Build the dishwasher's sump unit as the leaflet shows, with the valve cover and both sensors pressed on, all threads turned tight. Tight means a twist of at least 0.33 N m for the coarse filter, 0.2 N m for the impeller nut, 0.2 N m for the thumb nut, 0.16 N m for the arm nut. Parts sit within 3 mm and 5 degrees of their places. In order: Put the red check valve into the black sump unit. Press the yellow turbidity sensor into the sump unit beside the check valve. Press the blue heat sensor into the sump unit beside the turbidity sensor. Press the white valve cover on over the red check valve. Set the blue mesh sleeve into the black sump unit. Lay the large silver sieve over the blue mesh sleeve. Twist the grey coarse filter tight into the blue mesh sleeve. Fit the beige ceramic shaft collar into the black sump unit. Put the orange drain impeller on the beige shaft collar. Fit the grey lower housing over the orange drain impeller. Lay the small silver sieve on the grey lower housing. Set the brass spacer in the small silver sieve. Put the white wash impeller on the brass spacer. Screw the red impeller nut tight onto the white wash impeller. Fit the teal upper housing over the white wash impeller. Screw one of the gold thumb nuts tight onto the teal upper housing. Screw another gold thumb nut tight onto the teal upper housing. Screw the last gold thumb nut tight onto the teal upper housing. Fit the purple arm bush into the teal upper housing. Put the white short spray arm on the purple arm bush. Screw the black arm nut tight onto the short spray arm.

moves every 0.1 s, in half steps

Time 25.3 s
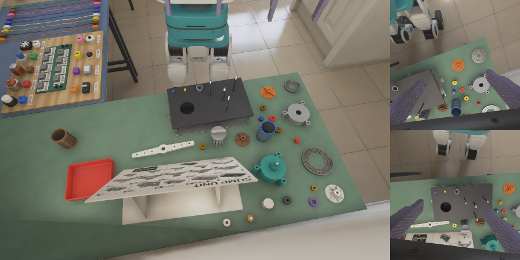C564 R497596391500600500600500494128e435543430 L576613405500600500600500495128e621559464

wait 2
L503500500
L508500500499496501500
L514500500499494504500e510512513
L517500500497494506500e511514517
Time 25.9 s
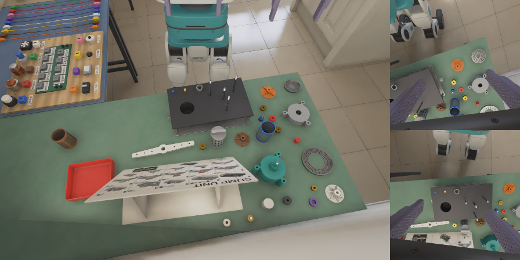C564 R497596391500600500600500494128e435543430 L577613405498600499600502497128e622561465

L520500500496492507500e513518518
L524502502497490508500e517524520
L528504500497490508500e520530520
L528508500497490511500e520536520
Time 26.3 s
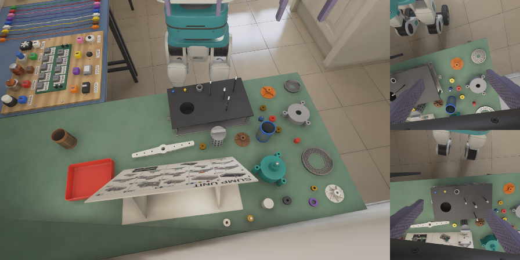C564 R497596391500600500600500494128e434543430 L583613405492600496600508504128e626567469

L528510500498490513500e520540520
L527514499497490514500e521546519
L524518499497492514500e523550514
L520520497498494516500e521554507
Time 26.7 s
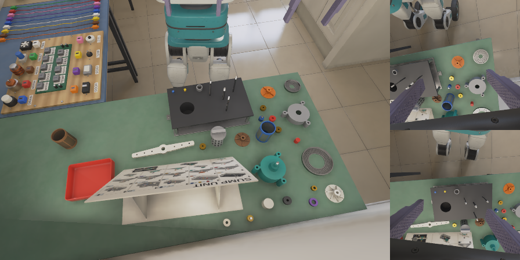C564 R497596391500600500600500494128e435543430 L588616405481598493598519510128e631577473

L514524494498496516500
L509528492498498516500
L501528490500500514500e516558487
L494528486501504513500e514558475
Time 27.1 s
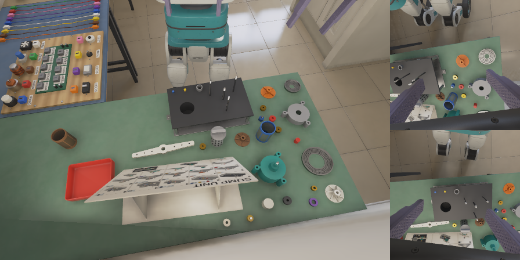C564 R497596391500600500600500494128e435543430 L590622403469595492594532512128e634590472

L486530480501506513500e510554465
L480528477501508513500e507550459
L473526476501512510500e505546451
L468522476501514504500
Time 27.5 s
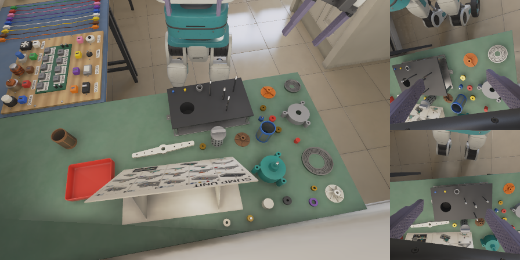C564 R497596391500600500600500494128e435543430 L586628398460591495591540506128e636601464

L465518476501516501500e496530442
Re499496499 L463514474500518500500e492518441
Re499502499 L463512474499518496500e489506441
Re501504501 L463506474499516493500e486496440
